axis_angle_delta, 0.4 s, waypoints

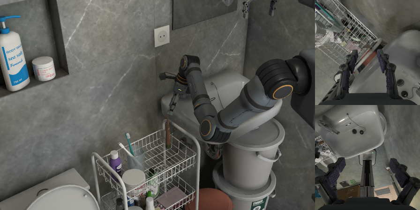R 607 14 1317, 0 0 -100, 0 -100 0, 106. L 527 422 982, 13 31 -94, 92 -39 0, 51. Camera -830 784 1874, 83 -18 -53, -23 -97 -3

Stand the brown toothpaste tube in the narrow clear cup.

right position: 0.0 -0.1 -0.1; rotation: 0.33 0.94 -0.08 0.1
left position: 0.8 1.5 -5.4; rotation: 0.88 -0.46 0.10 0.1
